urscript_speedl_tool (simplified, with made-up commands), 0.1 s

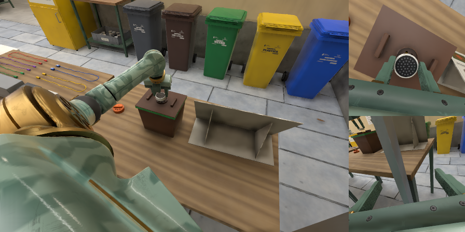R 381 648 -85, -8 15 99, 100 -2 8, 110. L -65 504 621, 4 95 31, 99 0 -13, 46. Base. Head 48 47. Camera 739, 0 73 69, 100 0 0

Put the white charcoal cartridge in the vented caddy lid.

right: speedl(in_tool([0.000, 0.000, 0.000, 0.00, 0.00, 0.00]), a=5)
right: rq_move(0)
left: speedl(in_tool([0.007, -0.001, 0.044, 0.00, 0.00, 0.00]), a=5)
left: rq_move(170)
set_base([0.000, 0.000, 0.00])
set_head([0.00, 0.00])
